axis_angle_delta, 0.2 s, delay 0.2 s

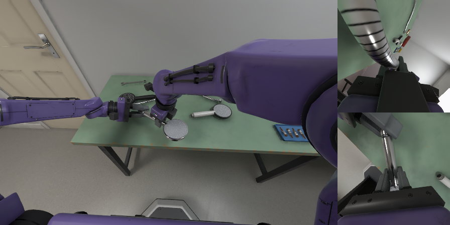R 443 54 99, 11 18 -98, 86 -52 0, 24. L 502 129 91, 25 -91 -34, 39 -23 89, 24. Camera 128 5 523, 65 3 -76, 5 -100 0

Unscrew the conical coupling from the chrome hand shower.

right position: 0.1 0.0 0.1; rotation: 0.00 -0.44 0.90 0.6; gripper: 0.0
left position: -0.6 0.8 -0.6; rotation: 0.53 0.85 0.00 48.8; gripper: 0.0
